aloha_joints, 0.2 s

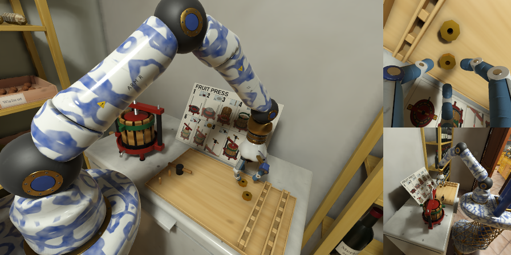R joints 21 44 -10 91 10 46 -134, 518 -237 63, 0 1 -100, -15 99 1, 49, tips 0 -32 146, 28 16 147, -28 16 147. Torso joints 586. Base. Camera 9 -330 514, 72 48 -50, 58 -81 5
[0.363, 0.771, -0.170, 1.581, 0.176, 0.805, -2.333, 0.34, 0.000, -0.032, 0.146, 0.028, 0.016, 0.147, -0.028, 0.016, 0.147, 0.586, 0.000, 0.000, 0.000]

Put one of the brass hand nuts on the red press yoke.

[0.344, 0.780, -0.194, 1.586, 0.201, 0.790, -2.347, 0.34, 0.000, -0.033, 0.146, 0.028, 0.016, 0.147, -0.028, 0.016, 0.147, 0.586, 0.000, 0.000, 0.000]
